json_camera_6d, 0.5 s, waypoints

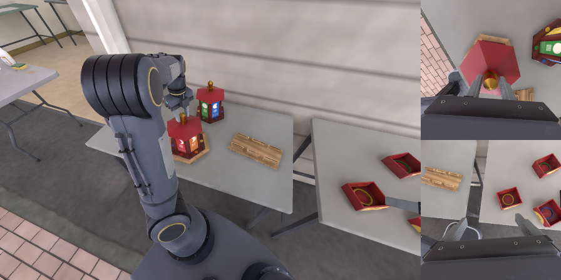R 514 163 376, 8 16 98, 99 12 -10, 110. L -125 -106 682, 0 62 78, 71 -55 44, 39. Camera 674, 0 -63 -78
{"right": {"position": [0.514, 0.163, 0.376], "rotation": [0.135, -0.980, 0.146, 0.988, 0.121, -0.099], "gripper": 0.110}, "left": {"position": [-0.125, -0.106, 0.682], "rotation": [-0.707, -0.554, 0.440, 0.707, -0.551, 0.442], "gripper": 0.039}}

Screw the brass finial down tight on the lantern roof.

{"right": {"position": [0.514, 0.163, 0.376], "rotation": [0.134, -0.980, 0.147, 0.988, 0.120, -0.099], "gripper": 0.110}, "left": {"position": [-0.124, -0.106, 0.683], "rotation": [-0.939, 0.268, -0.216, -0.344, -0.732, 0.588], "gripper": 0.039}}
